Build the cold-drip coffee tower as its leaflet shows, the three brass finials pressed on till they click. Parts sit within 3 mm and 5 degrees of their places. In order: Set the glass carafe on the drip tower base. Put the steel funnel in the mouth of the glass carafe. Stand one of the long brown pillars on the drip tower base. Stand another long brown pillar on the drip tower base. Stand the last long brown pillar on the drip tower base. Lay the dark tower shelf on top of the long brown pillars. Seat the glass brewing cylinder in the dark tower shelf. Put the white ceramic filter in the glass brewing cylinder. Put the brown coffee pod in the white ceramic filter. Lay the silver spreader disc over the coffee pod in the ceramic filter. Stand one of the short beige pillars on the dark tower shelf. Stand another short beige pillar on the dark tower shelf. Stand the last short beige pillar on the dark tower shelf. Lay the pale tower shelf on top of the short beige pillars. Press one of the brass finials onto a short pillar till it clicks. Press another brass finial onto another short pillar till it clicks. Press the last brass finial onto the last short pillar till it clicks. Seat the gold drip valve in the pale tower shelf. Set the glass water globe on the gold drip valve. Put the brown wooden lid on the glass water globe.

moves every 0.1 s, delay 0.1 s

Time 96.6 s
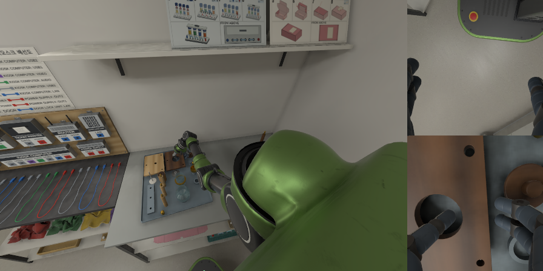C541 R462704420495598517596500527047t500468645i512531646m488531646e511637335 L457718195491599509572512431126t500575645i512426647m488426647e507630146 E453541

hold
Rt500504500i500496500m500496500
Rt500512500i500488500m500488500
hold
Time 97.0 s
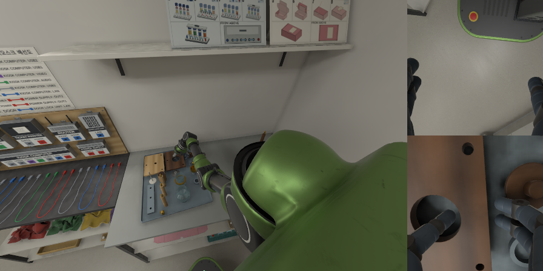C541 R462705421495598517596500527044t500469645i512530646m488530646e511637336 L457718195491599509572512431126t500575645i512426647m488426647e507630146 E453541

Rt500511500i500488500m500488500
Rt500503499i500498499m500498499
Rt500512495i500492497m500492497
R500499499t500521490i500485494m500485494
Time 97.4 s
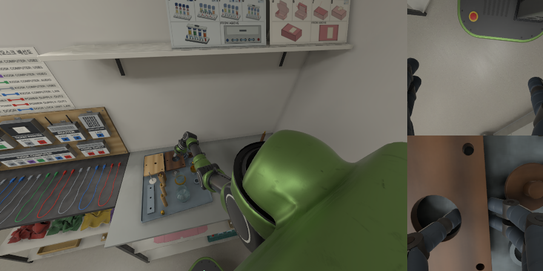C541 R462705421495598517596500527028t500477646i512522647m488522647e511637336 L457718195491599509572512431126t500575645i512426647m488426647e507630146 E453541

Rt500524489i500482493m500481493
Rt500524489i500480492m500479492
Ri500480493
hold
hold
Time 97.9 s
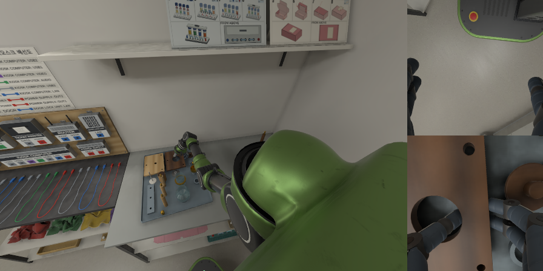C541 R462705420495598517596500527025t500479644i512521646m488521646e511637335 L457718194491599509572513431126t500575645i512426647m488426647e507630146 E453541

R500488499
R502476499
R508463499500504500500
R517456498500508500500
R531459498500513500500
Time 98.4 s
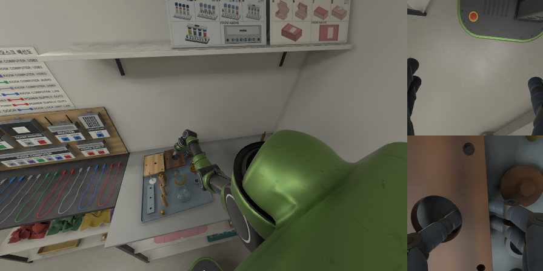C541 R464697421496598517597500525025t500479644i512521646m488521646e512639333 L457718194491599508572512431126t500575645i512426647m488426647e507630145 E453541

R543465498500515500500
R554472497500518500500
R559475497500519501500
R562476497500520500500
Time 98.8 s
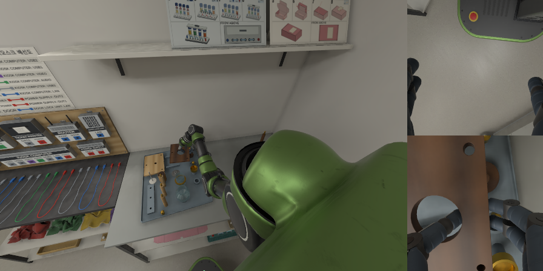C541 R479685420499598518600500506025t500479644i512521646m488521646e520645328 L457718195491599509572512431126t500575645i512426647m488426647e507630146 E453541

R562476498500520500500
R562476497499520500500
R562476497499520500500
R563476497500520500500
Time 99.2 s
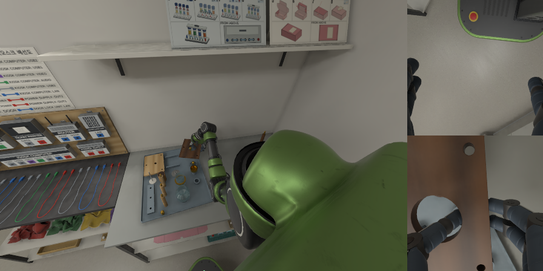C541 R501677419503598517598500482025t500479644i512521646m488521646e527648324 L457718195491599509572512431126t500575645i512426647m488426647e507630146 E453541

R563476498500520500500
R563476497500520500500
R562476497500520500500
R562476497500520499500
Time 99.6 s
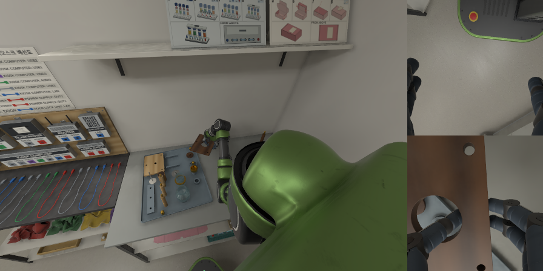C541 R523669419507599516591501458025t500479644i512521646m488521646e534649324 L457718195491599509572513431126t500575645i512426647m488426647e507630146 E453541

R562476498500520499500
R562475498500520500500
R563475497500520500500
R562475497500520500500
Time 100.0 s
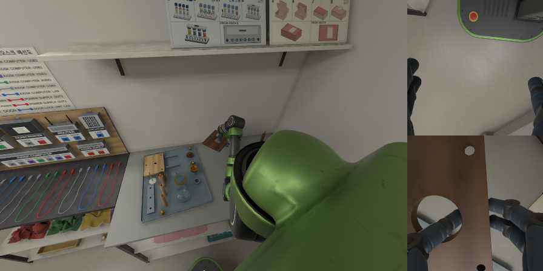C541 R545661418510599513578500438025t500479644i512521646m488521646e542647325 L457718195491599509572513431126t500575645i512426647m488426647e507630146 E453541

R562476497500520499500
R562475497500520499500
R563475498500520500500
R563476498501520500500
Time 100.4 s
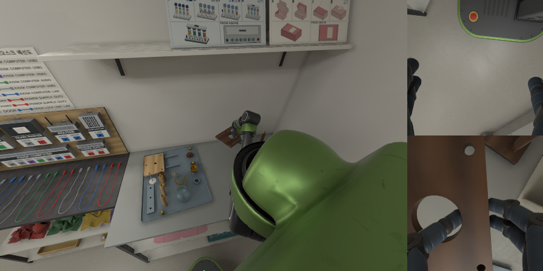C541 R567653417514599510561500420025t500479644i512521646m488521646e550644329 L457718195491599509572513431126t500575645i512426647m488426647e507630146 E453541

R562476497501520500500
R562476497500520499500
R562475497500520499500
R560477498500520499500
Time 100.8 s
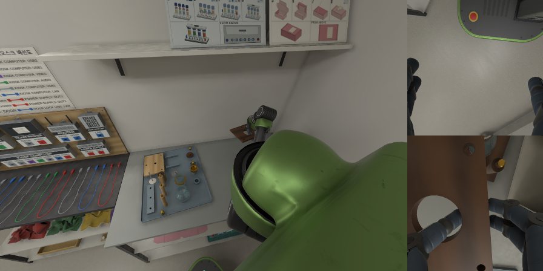C541 R590645416515599506539500408025t500479644i512521646m488521646e559638332 L457718194491599509572513431126t500575645i512426647m488426647e507630146 E453541

R558480498501519500500
R554489498501517500500
R549500497501516499500
R538518498500513499500
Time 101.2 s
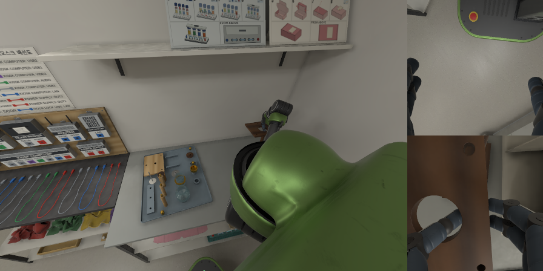C541 R610640416516599503518500402025t500479644i512521646m488521646e568631335 L457718195491599509572513431126t500575645i512426647m488426647e507630146 E453541

R526531498500510499500
R514534499
R506529499
R500517499
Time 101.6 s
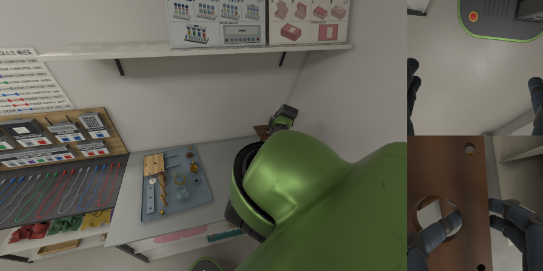C541 R619650415517599500506499400025t500479644i512521646m488521646e569633332 L457718195491599509572513431126t500575645i512426647m488426647e507630146 E453541

R499507499501500500500
hold
hold
Rt500523490i500480492
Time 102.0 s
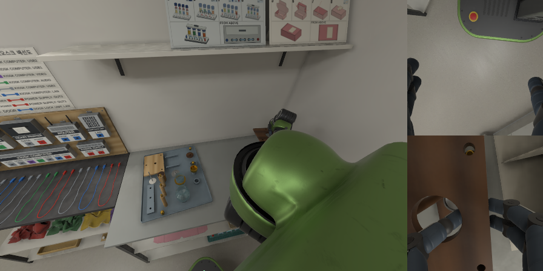C541 R620653415517599501506500400025t500479644i512521646m488521646e568634332 L457718194491599509572513431126t500575645i512426647m488426647e507630146 E453541

hold
R498499500
hold
hold
hold
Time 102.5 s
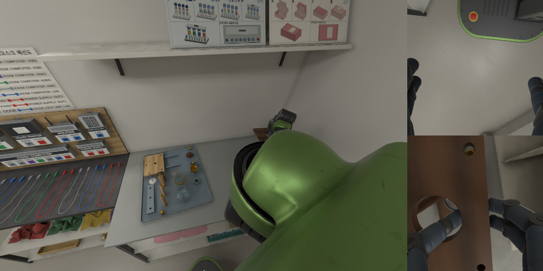C541 R619653415517599501506500400025t500479644i512521646m488521646e568634332 L457718195491599509572513431126t500575645i512426647m488426647e507630146 E453541

R499499499
R499500499502500500500
R499502499
R499503499
R499503499
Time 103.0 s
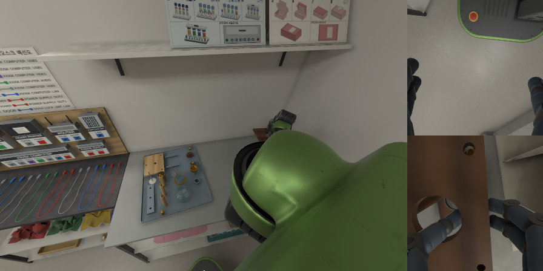C541 R619654415517599502506501400025t500479644i512521646m488521646e568635331 L457718194491599509572513431126t500575645i512426647m488426647e507630146 E453541

R499503499
R499502499
R500502499
R500502499
